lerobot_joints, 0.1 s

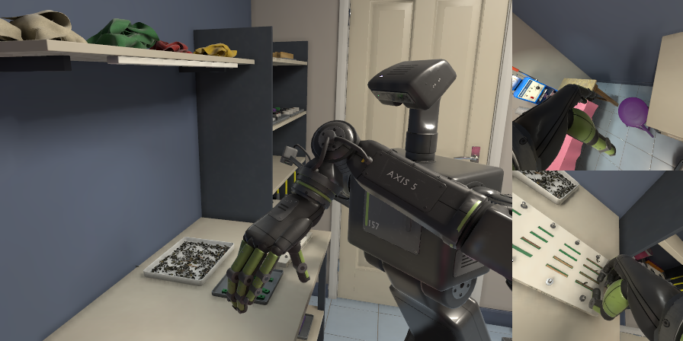R joints -51 10 94 89 69 -67 -31, -126 -662 37, 0 1 -100, 55 -84 0, 5, tips 18 33 106, 18 61 108, 6 44 74, -10 40 66, -22 39 60. L joints 102 40 -73 109 72 -96 66, 487 133 362, 0 0 -100, -100 0 0, 96, tips 15 12 123, 21 -106 124, 4 -106 125, -13 -107 122, -28 -104 102. Torso joints 457. Base. Camera 748 575 662, -46 -85 -24, -88 48 -1
{"right_j1.pos": -50.8, "right_j2.pos": 9.5, "right_j3.pos": 94.2, "right_j4.pos": 89.2, "right_j5.pos": 69.5, "right_j6.pos": -66.8, "right_j7.pos": -31.3, "right_grip.pos": 5, "right_thumb_x.pos": 17.6, "right_thumb_y.pos": 32.8, "right_thumb_z.pos": 106.4, "right_index_x.pos": 17.9, "right_index_y.pos": 61.3, "right_index_z.pos": 108.0, "right_middle_x.pos": 6.3, "right_middle_y.pos": 43.5, "right_middle_z.pos": 73.9, "right_ring_x.pos": -9.6, "right_ring_y.pos": 40.2, "right_ring_z.pos": 65.8, "right_little_x.pos": -21.7, "right_little_y.pos": 38.8, "right_little_z.pos": 59.7, "left_j1.pos": 101.8, "left_j2.pos": 39.8, "left_j3.pos": -73.0, "left_j4.pos": 109.4, "left_j5.pos": 72.0, "left_j6.pos": -96.5, "left_j7.pos": 65.7, "left_grip.pos": 100, "left_thumb_x.pos": 15.1, "left_thumb_y.pos": 12.0, "left_thumb_z.pos": 123.1, "left_index_x.pos": 21.1, "left_index_y.pos": -105.6, "left_index_z.pos": 124.2, "left_middle_x.pos": 4.0, "left_middle_y.pos": -106.2, "left_middle_z.pos": 125.3, "left_ring_x.pos": -12.5, "left_ring_y.pos": -106.9, "left_ring_z.pos": 121.5, "left_little_x.pos": -28.1, "left_little_y.pos": -104.4, "left_little_z.pos": 102.2, "t1.pos": 457.4, "forward.pos": 0.0, "left.pos": 0.0, "turn_left.pos": 0.0}

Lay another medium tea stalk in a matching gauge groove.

{"right_j1.pos": -50.9, "right_j2.pos": 9.6, "right_j3.pos": 94.2, "right_j4.pos": 89.7, "right_j5.pos": 69.2, "right_j6.pos": -66.9, "right_j7.pos": -30.7, "right_grip.pos": 4, "right_thumb_x.pos": 17.6, "right_thumb_y.pos": 32.9, "right_thumb_z.pos": 106.9, "right_index_x.pos": 17.5, "right_index_y.pos": 60.7, "right_index_z.pos": 107.6, "right_middle_x.pos": 6.2, "right_middle_y.pos": 43.9, "right_middle_z.pos": 73.5, "right_ring_x.pos": -9.7, "right_ring_y.pos": 40.2, "right_ring_z.pos": 65.8, "right_little_x.pos": -21.5, "right_little_y.pos": 38.7, "right_little_z.pos": 59.8, "left_j1.pos": 101.8, "left_j2.pos": 39.8, "left_j3.pos": -73.0, "left_j4.pos": 109.4, "left_j5.pos": 72.0, "left_j6.pos": -96.5, "left_j7.pos": 65.7, "left_grip.pos": 100, "left_thumb_x.pos": 15.1, "left_thumb_y.pos": 12.0, "left_thumb_z.pos": 123.1, "left_index_x.pos": 21.1, "left_index_y.pos": -105.6, "left_index_z.pos": 124.2, "left_middle_x.pos": 4.0, "left_middle_y.pos": -106.2, "left_middle_z.pos": 125.3, "left_ring_x.pos": -12.5, "left_ring_y.pos": -106.9, "left_ring_z.pos": 121.5, "left_little_x.pos": -28.1, "left_little_y.pos": -104.4, "left_little_z.pos": 102.2, "t1.pos": 457.4, "forward.pos": 0.0, "left.pos": 0.0, "turn_left.pos": 0.0}
